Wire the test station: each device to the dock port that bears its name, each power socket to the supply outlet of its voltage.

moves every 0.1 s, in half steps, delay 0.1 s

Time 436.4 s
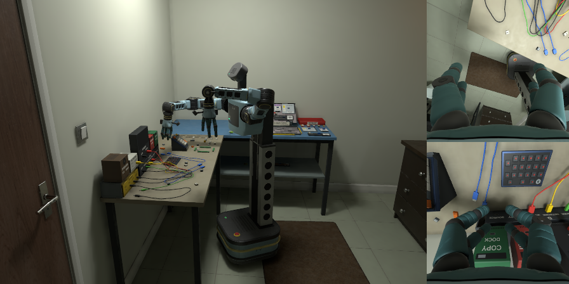C519 R418666762487599502482500402025t519479631i519520631m481520631r481479631e465618825 L496622643500600500471500596112t519566631i519434631m481434631r481566631e575579641

hold
hold
hold
hold
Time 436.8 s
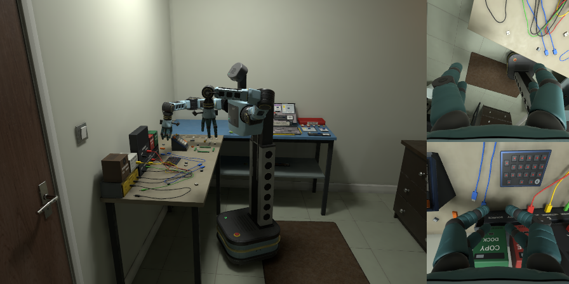C519 R418666761487599502482500402025t519479631i519520631m481520631r481479631e465618825 L496622643500600500471500596112t519566631i519434631m481434631r481566631e575579641

hold
hold
hold
hold
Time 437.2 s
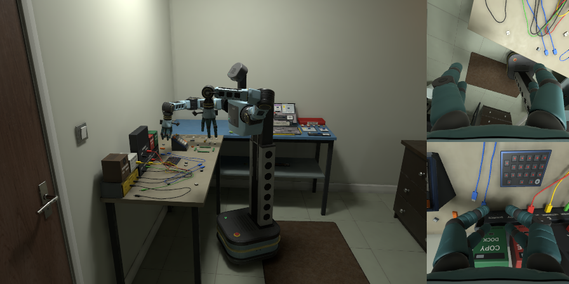C519 R417666761487599503482500402025t519479631i519520631m481520631r481479631e465618825 L496622642500600500471500596112t519566631i519434631m481434631r481566631e575579641

R501518509499506498500 L504502500
R496538521499512494500
R489566535498518489500
R485586544496524486500
